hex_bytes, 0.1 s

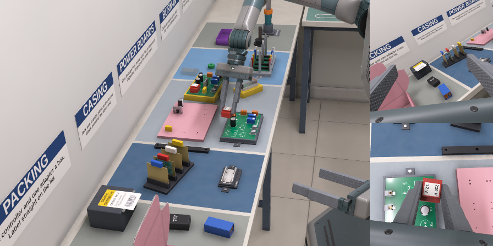R 87 1004 1698, -23 86 -46, -90 0 44, 34. L 253 834 1042, -77 7 64, 63 28 73, 128. Base. Camera 1871, -4 53 85, 100 7 0

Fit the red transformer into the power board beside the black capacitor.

7D97CC89C8567F8777FF5800800800800800800000800800800
